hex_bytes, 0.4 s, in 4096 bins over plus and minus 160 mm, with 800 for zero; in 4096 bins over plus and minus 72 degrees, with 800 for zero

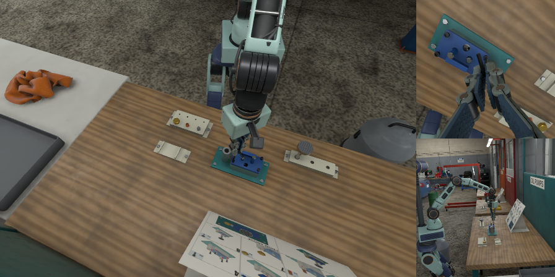R 88 531 289, 0 100 -1, -90 0 -44, 4. Base. Camera 681, 1 85 52, 100 -1 0

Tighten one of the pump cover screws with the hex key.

8058038027F87FEA93FFF800800800
